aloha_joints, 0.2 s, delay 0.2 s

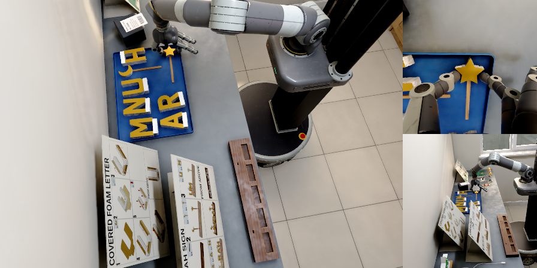R joints -20 59 -54 99 37 65 107, 583 -190 29, -5 -3 -100, -100 2 5, 43, tips 0 -34 176, 30 123 159, 0 32 179, -30 124 157. Torso joints 747. Base. Camera 562 663 1125, -6 -35 -94, -99 15 0
[-0.348, 1.027, -0.951, 1.727, 0.639, 1.127, 1.873, 0.28, 0.000, -0.034, 0.176, 0.030, 0.123, 0.159, 0.000, 0.032, 0.179, -0.030, 0.124, 0.157, 0.747, 0.000, 0.000, 0.000]

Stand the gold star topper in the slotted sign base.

[-0.347, 1.032, -0.949, 1.723, 0.634, 1.133, 1.876, 0.12, 0.000, -0.026, 0.176, 0.030, 0.125, 0.156, 0.000, 0.023, 0.178, -0.030, 0.124, 0.157, 0.746, 0.000, 0.000, 0.000]
